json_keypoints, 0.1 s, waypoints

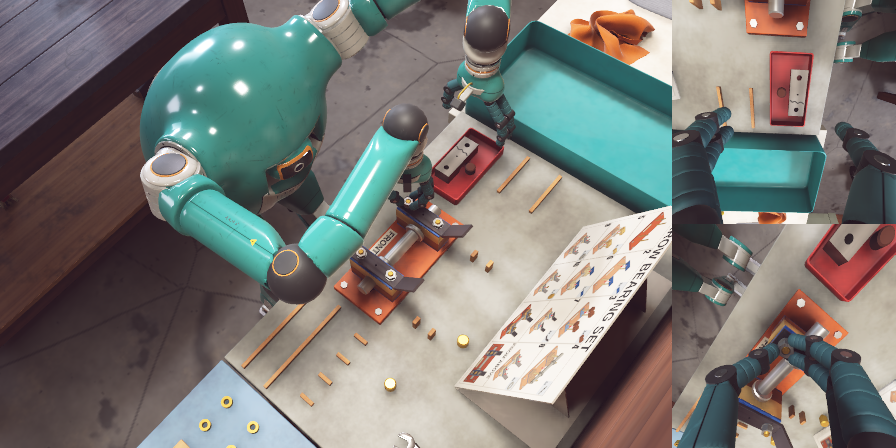R 396 51 101, -1 1 -100, 77 63 0, 8, tips 0 -13 146, 12 12 146, -12 12 147. L 421 236 175, -1 0 -100, -100 4 1, 115, tips 0 66 145, 12 -65 146, -12 -65 147. Base. Camera 816 -483 1209, -39 32 -86, 76 64 -11
{"right": {"points": [396.8, 50.3, 221.4, 384.7, 42.0, 101.4, 406.7, 59.9, 101.3], "thumb": [0.0, -13.4, 145.6], "index": [11.5, 12.4, 146.4], "middle": [-11.5, 11.8, 146.6]}, "left": {"points": [421.4, 236.1, 295.1, 353.4, 239.1, 175.5, 488.1, 233.7, 174.7], "thumb": [0.0, 66.4, 145.2], "index": [11.5, -65.4, 146.5], "middle": [-11.5, -65.4, 146.8]}, "base": [0.0, 0.0, 0.000]}

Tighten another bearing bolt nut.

{"right": {"points": [396.8, 51.9, 222.4, 385.5, 49.7, 102.5, 405.1, 53.9, 102.2], "thumb": [0.0, -5.1, 142.0], "index": [11.5, 8.1, 144.9], "middle": [-11.5, 5.2, 144.0]}, "left": {"points": [421.2, 235.2, 294.5, 352.6, 238.2, 174.9, 488.6, 233.0, 174.2], "thumb": [0.0, 66.8, 145.2], "index": [11.5, -65.8, 146.4], "middle": [-11.5, -65.8, 146.7]}, "base": [-0.4, -0.1, 0.000]}
